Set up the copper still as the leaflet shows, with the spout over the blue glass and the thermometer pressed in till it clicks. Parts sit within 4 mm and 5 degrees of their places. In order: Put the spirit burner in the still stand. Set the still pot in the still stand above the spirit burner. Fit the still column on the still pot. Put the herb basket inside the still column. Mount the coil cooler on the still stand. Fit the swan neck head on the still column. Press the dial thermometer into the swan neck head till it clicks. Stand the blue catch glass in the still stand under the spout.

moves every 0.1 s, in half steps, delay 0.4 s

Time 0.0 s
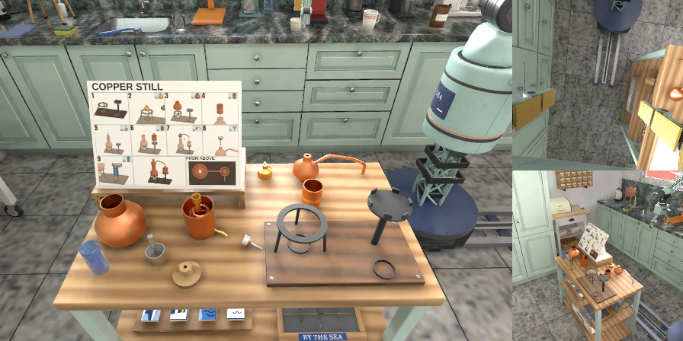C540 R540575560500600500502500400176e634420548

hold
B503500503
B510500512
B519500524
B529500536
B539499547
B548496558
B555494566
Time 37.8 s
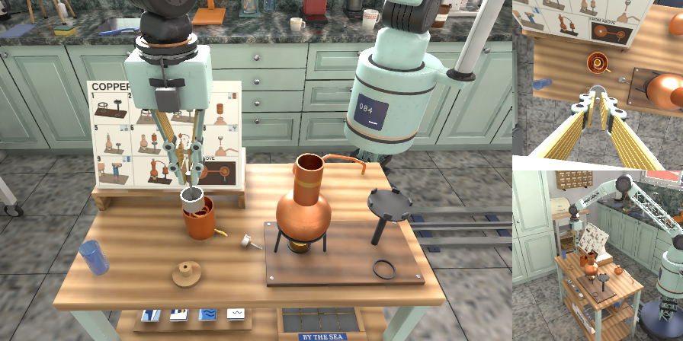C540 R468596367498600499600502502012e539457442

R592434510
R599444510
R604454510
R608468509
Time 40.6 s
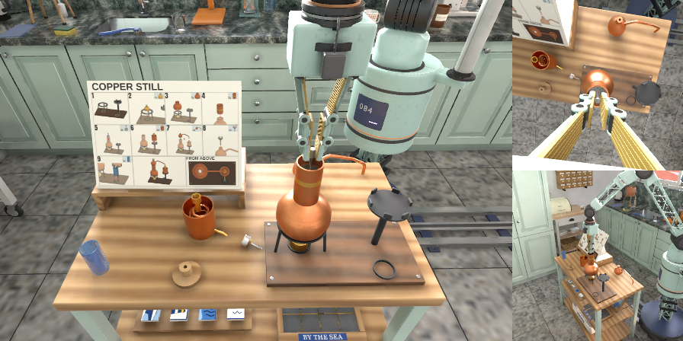C540 R528588373500600500600500502012e577429451

hold
hold
R500488500
R498476501
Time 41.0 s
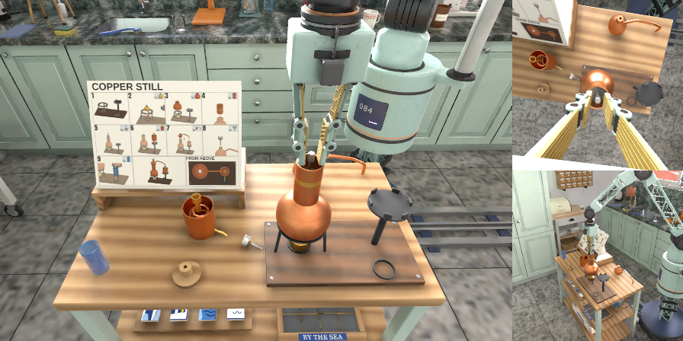C540 R528590373500600500600500502028e576430450

R494458501500498500500
R483450503500494500540
R455454511500490500540
R426468517500488500540
R406496522502486499540
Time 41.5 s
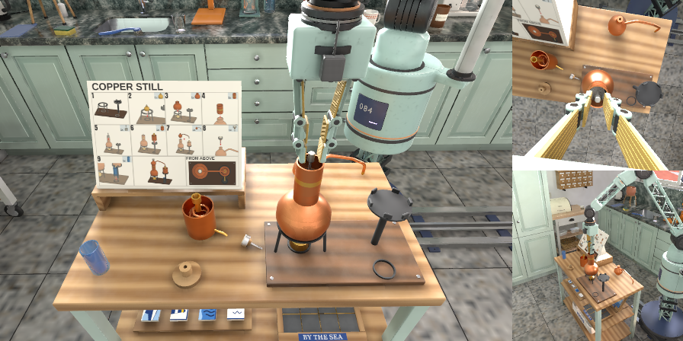C540 R528587373500600500600500502028e577429451

R401520522500484500540
R403542521501482502536
R408554523501482502500
R411564519499482503500
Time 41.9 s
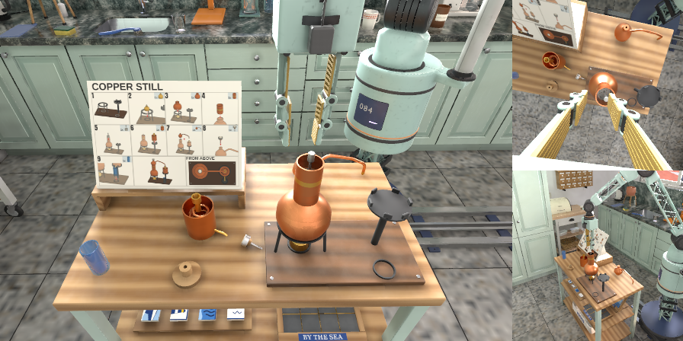C540 R520578375500600500600500509056e575427456

R415568521499484503500
R416570520500484504500
R418574519500484504500
R420576518498482504500
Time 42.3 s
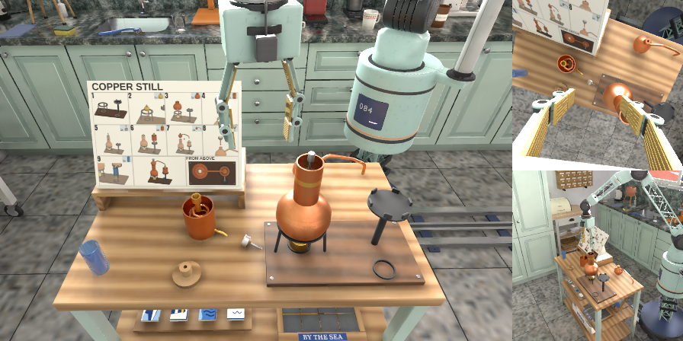C540 R500585380501600500598499521106e561434454

R423578519498482504500
R427580518499482505500
R432584515500484504500
R443582514499486503500
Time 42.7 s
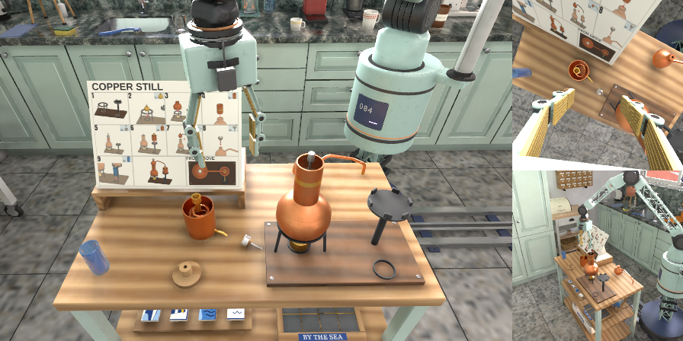C540 R482599384501600501594498533106e547444451

R457576510498486504500
R475556506499490505500
R490536503499494505500
R498518501
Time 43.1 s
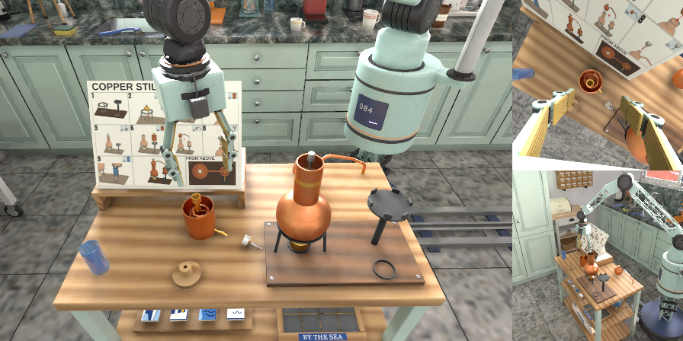C540 R467616387501600501589499545106e534457448

hold
hold
R500510500
R500520500
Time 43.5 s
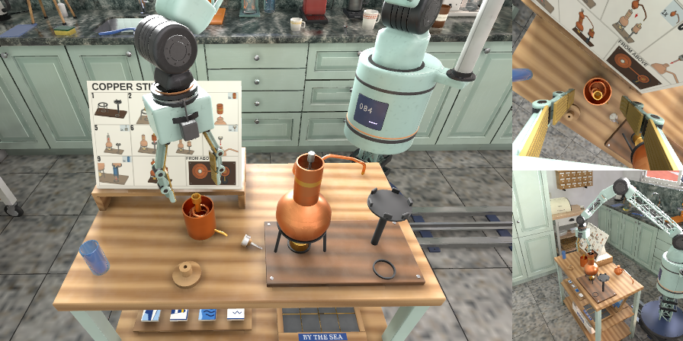C540 R461628389501600500586499552106e527465446

R500536500
R500546500
R500554500
R500556500500500500500
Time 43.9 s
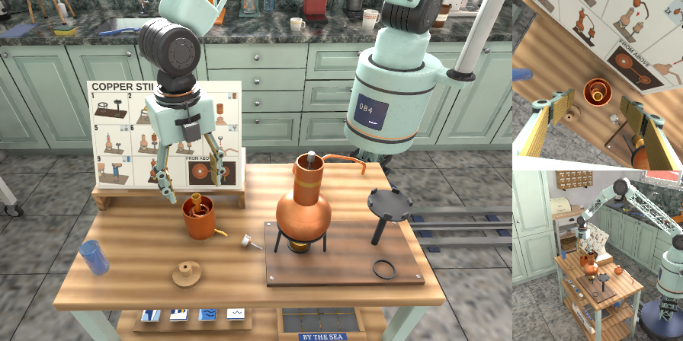C540 R461629389499600500585501552106e527465446

R500554500
R500550500500500500460
R500540500500500500460
R500524500498500501460
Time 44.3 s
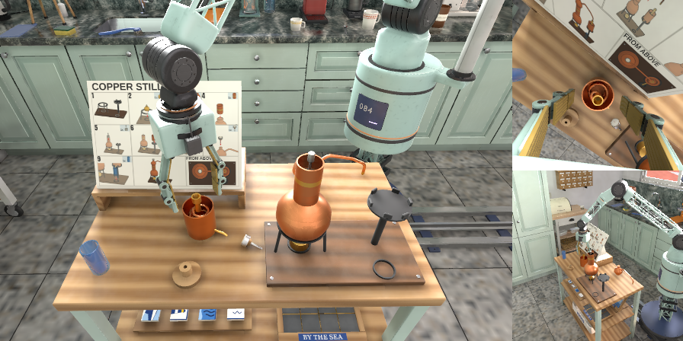C540 R461638389500600500585500552106e525470444

R500512500498500501460
R500504500498500501460
R500502500500500500490
R500502500500500500490
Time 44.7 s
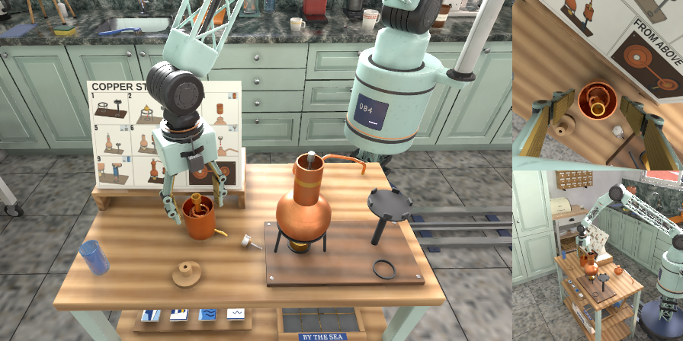C540 R461649389500600500585499552103e521477441

R500502500501500502490
hold
hold
hold
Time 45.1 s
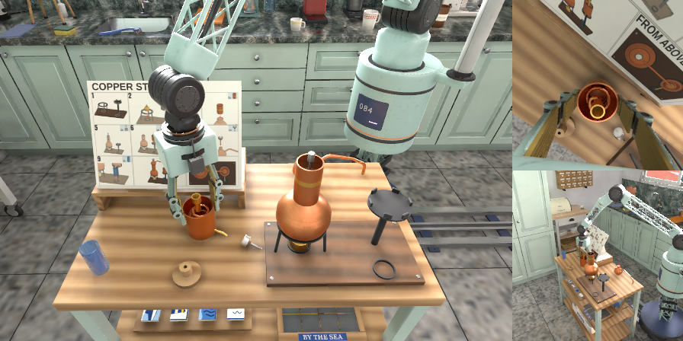C540 R461650389500600500585500552082e521478441

hold
R500492500
R500478500
R501452502500506500500
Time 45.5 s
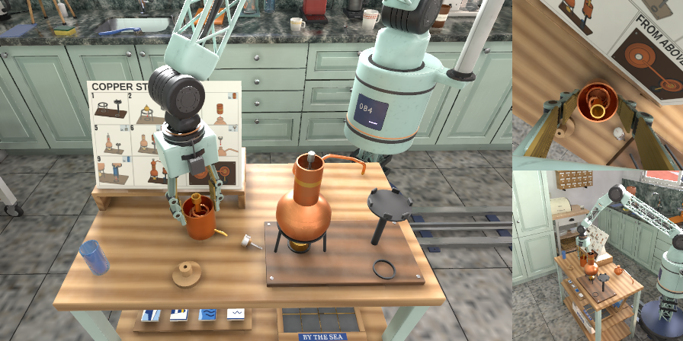C540 R461650389500600500585500552082e521478440

R504428502500514500500
R512406504500520500500
R522396505500522500500
R536394509501522497500
R548400513501522497500
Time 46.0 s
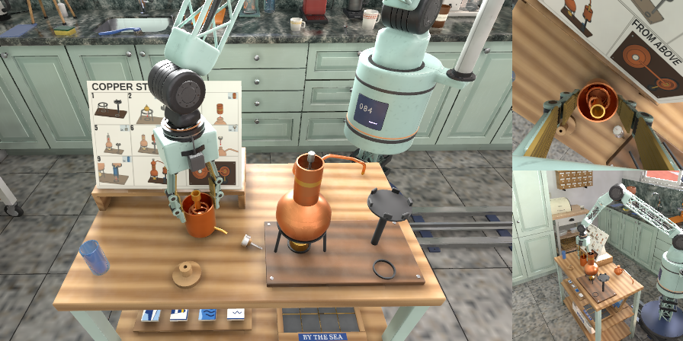C540 R461646389499600500586500551082e522475442

R561410517501524497500
R573416521502524499500
R583428522503522498500
R590438525502522496500
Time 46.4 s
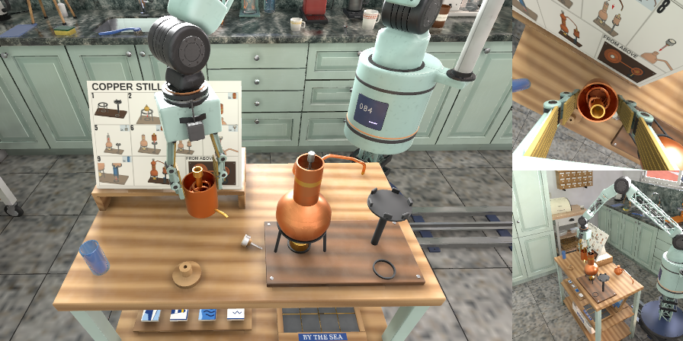C540 R466626390499600499593501537082e531460448

R594452528501524495500
R599458529501524495500
R604466529502522496500
R605472528502522496500
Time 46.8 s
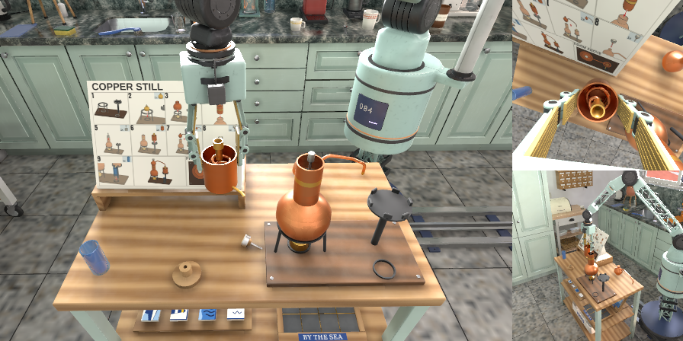C540 R480608394498600499598502520082e545443455

R608478524502524496500
R609480518502524496500
R610484508502522496500
R611488498501522495500
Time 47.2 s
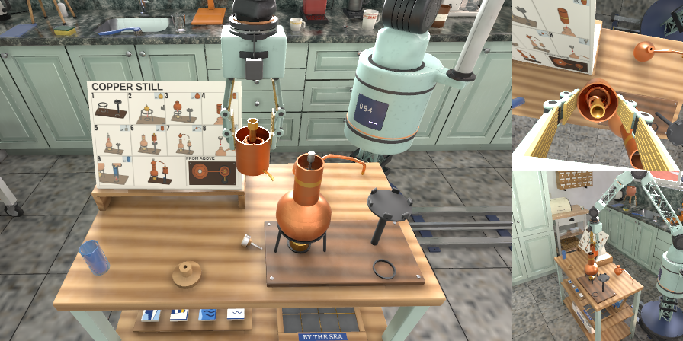C540 R498600399498600499600502505082e560431461

R609496488501524495500
R609500479501524495500
R606504466501522495500
R604506456500522496500
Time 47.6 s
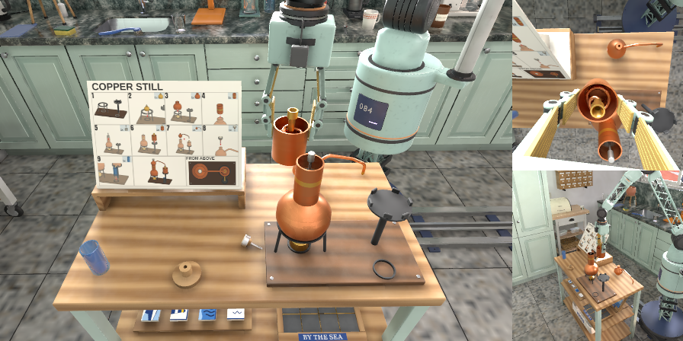C540 R523595404497600499599503485082e574422466

R599512447500524496500
R595516440498524497500
R587520431498522497500
R580522428498522497500
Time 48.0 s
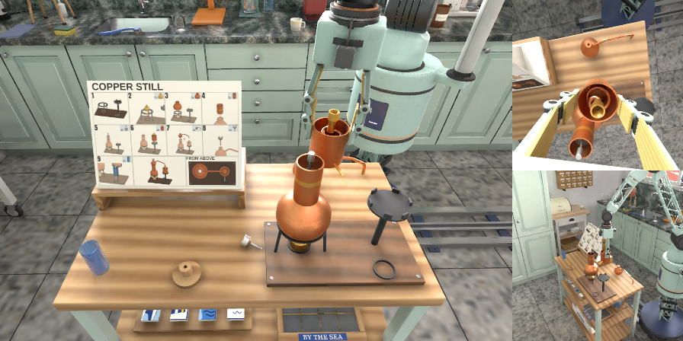C540 R546595400498600500595502468082e586419464

R566522432498520497500
R554518442497516495500
R538512458497510495500
R521506473496506498500
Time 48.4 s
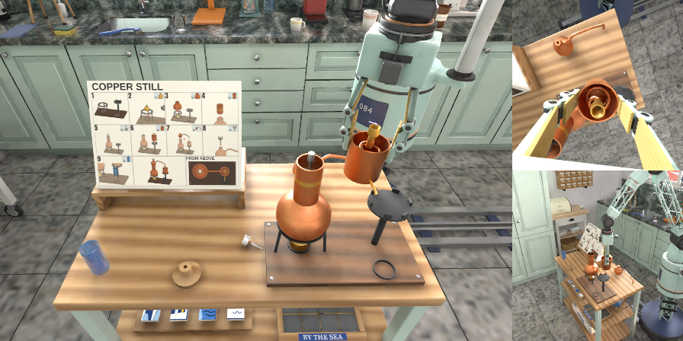C540 R565598388498600501588502452082e595421455

R509504488
hold
hold
hold
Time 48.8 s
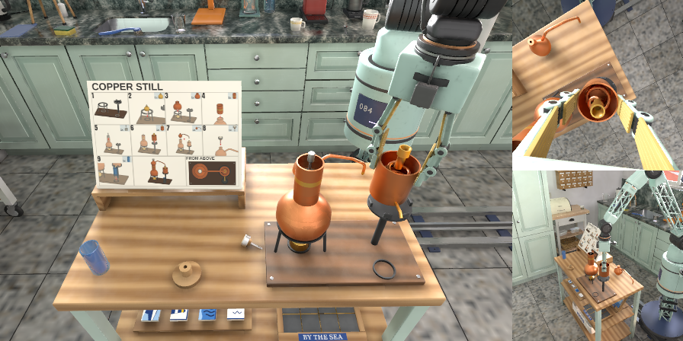C540 R577602376499600501581501442082e600426446

R502504499
R502510499
R502518499
R500520500
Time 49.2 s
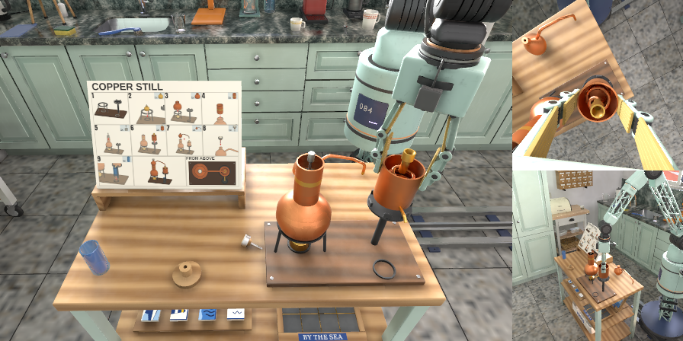C540 R578603375500600500581500441082e600426445

R500518500
R500516500500500500517
R500510500
hold
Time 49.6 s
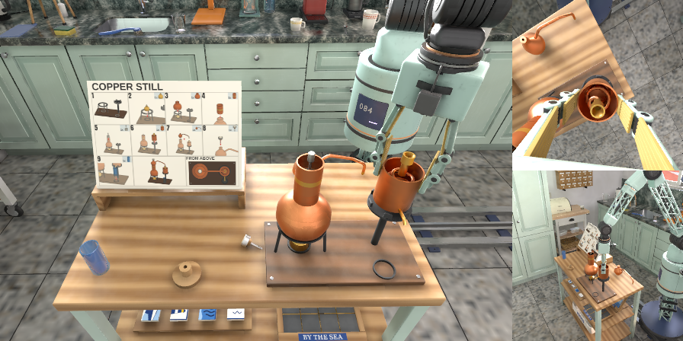C540 R578605374500600500581500441082e600427443

hold
hold
hold
hold
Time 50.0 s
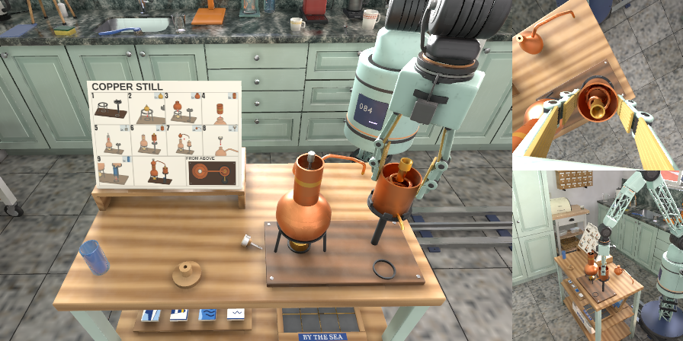C540 R578609374500600500581500441082e599429441

hold
R500488500
R500470500
R500440500
R500420500
R499418505502498499500
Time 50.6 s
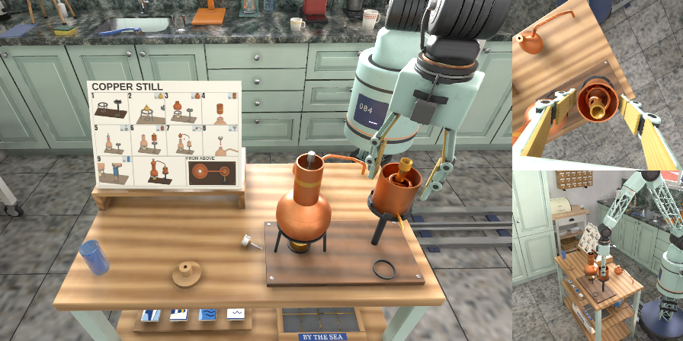C540 R578609374500600500581500441100e599429441

R493430511502494499500
R478452537502488499500
R463468567502482499460
R449494587500476500460
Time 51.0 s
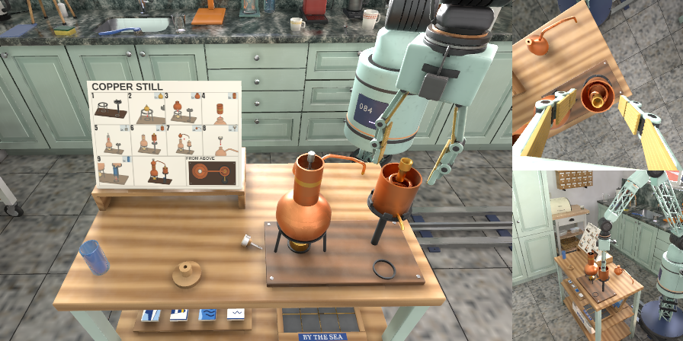C540 R578596375500600499581500441100e601424448

R446518593500474500460
R447540595503474501460
R448554592504474502461
R451564586504474502500
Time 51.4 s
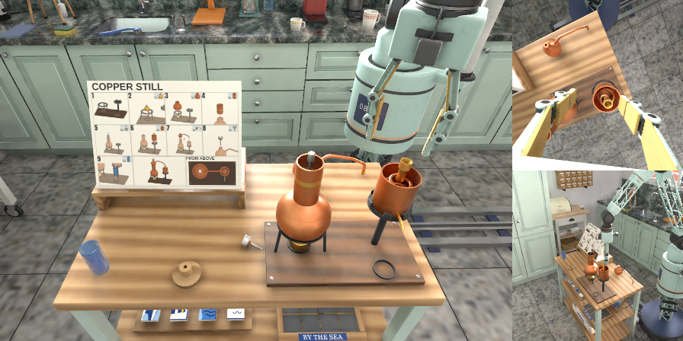C540 R573586384500600499587500450099e601417460

R453568584504474502500
R455572581504474502500
R454574579502474503500
R456576578502476503500
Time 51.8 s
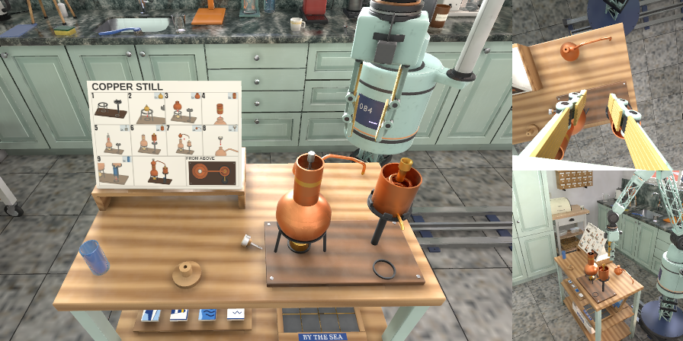C540 R562595404501600499595499468045e595415467

R456578578502476503500
R458580577504474502500
R458580574504474502500
R463578567502476503500
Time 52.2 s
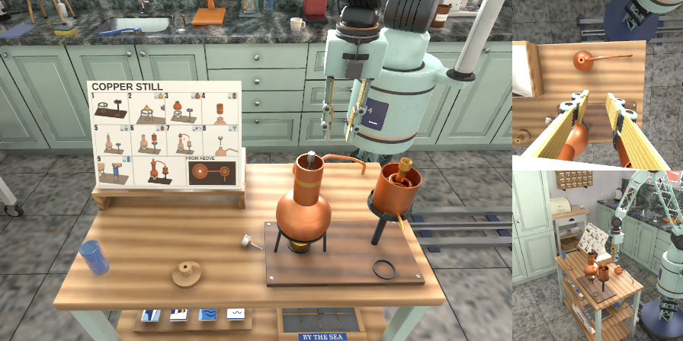C540 R552610420501600499599499487042e583419465

R470572558502478503500
R479556538502484503500
R488538519501490502500
R496516505501496502500
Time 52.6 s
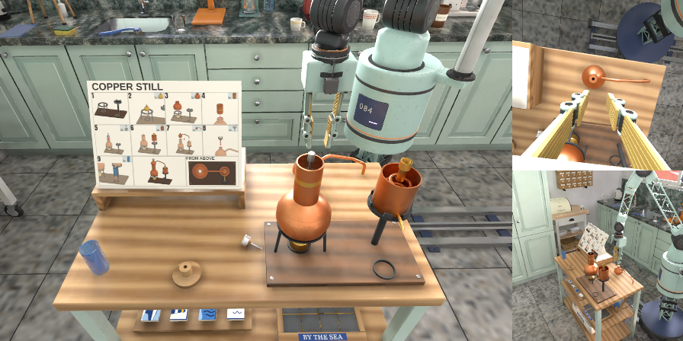C540 R544627436501600499600499505042e566427462

R498506501
hold
hold
R500506500
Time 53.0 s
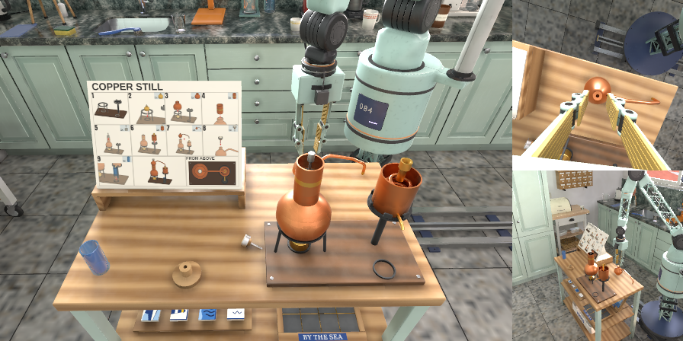C540 R540637443500600499599500515042e554436458

R500514500
R500526500
R500532500500500500460
R500528500500500500460
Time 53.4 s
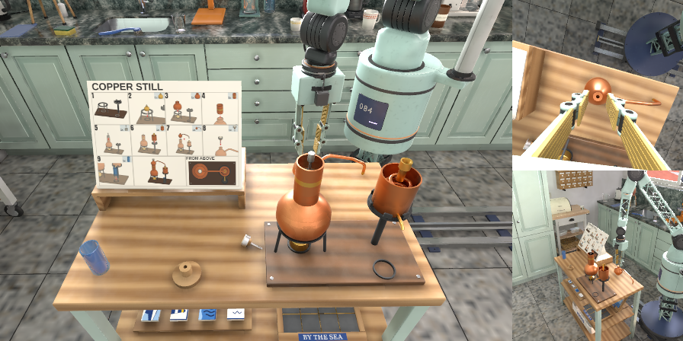C540 R540637443500600500599500515042e554436457

R500518500500500500460
R501508502500500500460
R500504500
hold
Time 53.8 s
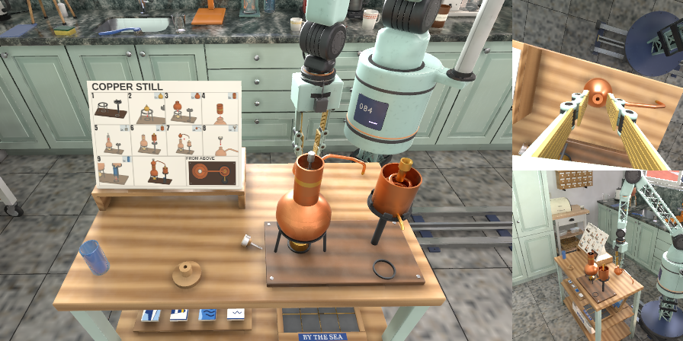C540 R540643443500600500599500515042e550440454

hold
hold
hold
R500492500
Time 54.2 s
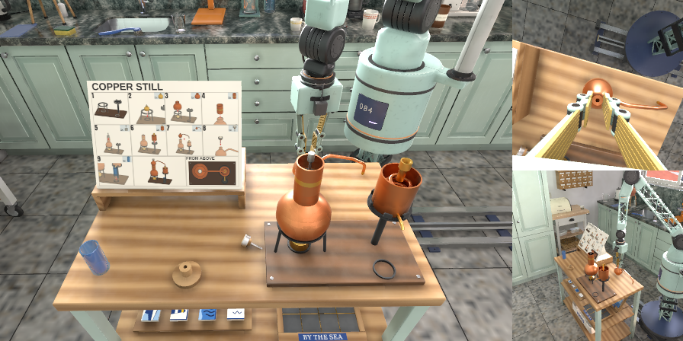C540 R540644443500600500599500515023e549442452

R499478498
R498452489
R497432476
R495412461500502500500
R493402453
R491398447498502501500
R490400445498502501500
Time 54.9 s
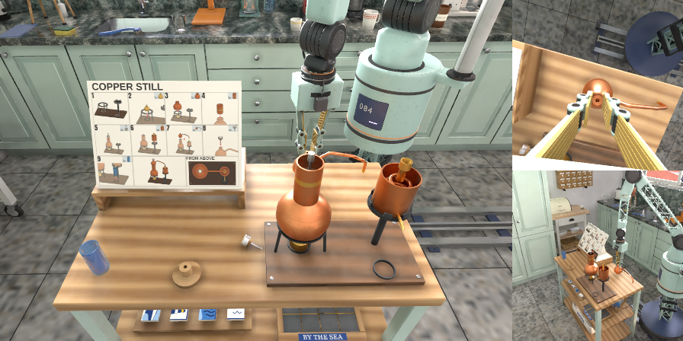C540 R540640442500600500599500515023e552438455

R490402445
R492402444499504498500
R492404444
R491404442
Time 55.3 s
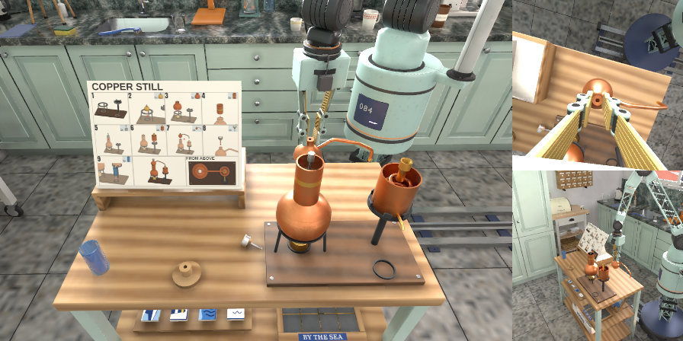C540 R538623435500600501599500514023e567425465

R491404442497502499500
R489406439
R489410435
R488412430497502499500
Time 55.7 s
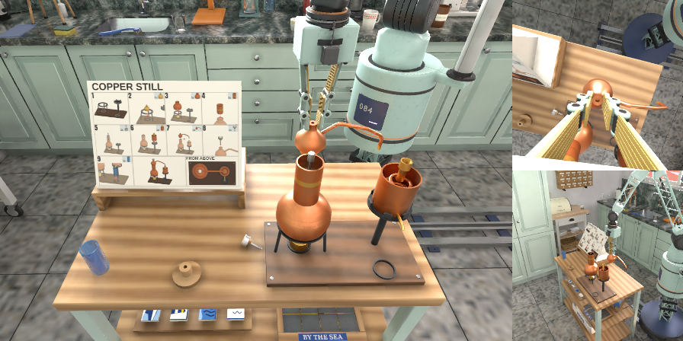C540 R537602423500600501599500512023e579417473

R488418423
R485426418498502501500
R484440407498502501500
R483456403497504499500
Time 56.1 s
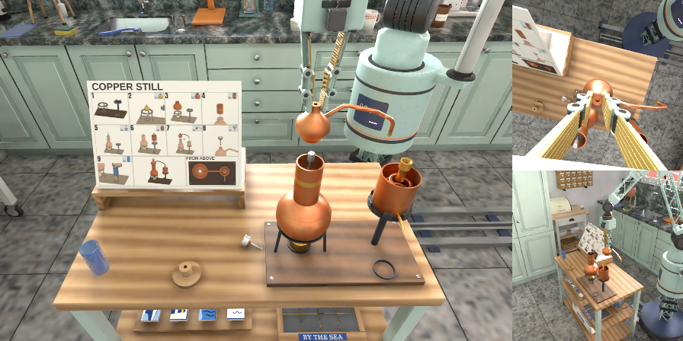C540 R534579409500600501599500511023e586413477

R484480407
R485500418
R490510441
R494512464
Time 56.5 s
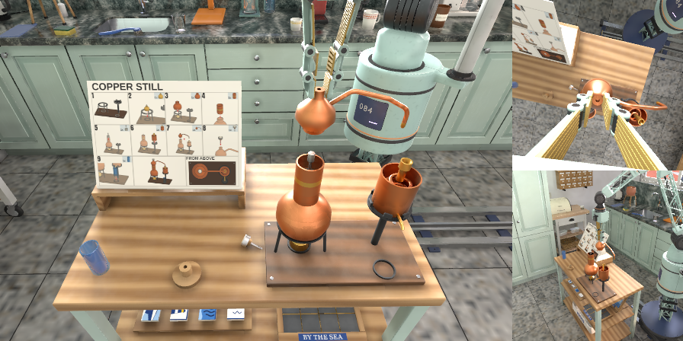C540 R532564395500600502600500510023e587414473

hold
hold
hold
hold
